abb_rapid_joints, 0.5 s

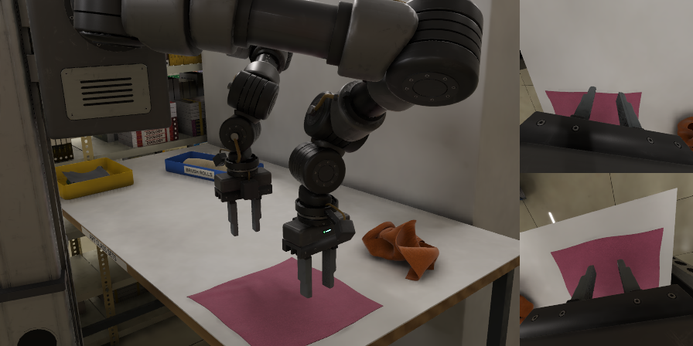R joints 80 31 -124 124 -60 -28 70, 346 -228 77, 0 0 -100, -95 -31 0, 40. L joints 79 -5 -118 117 -70 -22 126, 297 29 90, 0 0 -100, 100 9 0, 38. Torso joints 857. Base. Camera 22 -938 514, 29 91 -29, 95 -32 -4
T_ROB_R: MoveAbsJ [80.5,30.9,-124.0,123.9,-60.4,-27.7,70.1], vmax, fine, tool0;
T_ROB_R: g_MoveTo 39.5;
T_ROB_L: MoveAbsJ [78.8,-5.1,-118.3,116.9,-70.4,-22.0,125.9], vmax, fine, tool0;
T_ROB_L: g_MoveTo 38.1;
Set_torso [857.3];
Set_base [0.0,0.0,0.0];

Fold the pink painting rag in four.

T_ROB_R: MoveAbsJ [79.7,30.7,-124.0,123.0,-60.0,-28.0,69.4], vmax, fine, tool0;
T_ROB_L: MoveAbsJ [74.5,-13.5,-116.5,104.4,-71.6,-20.2,134.5], vmax, fine, tool0;
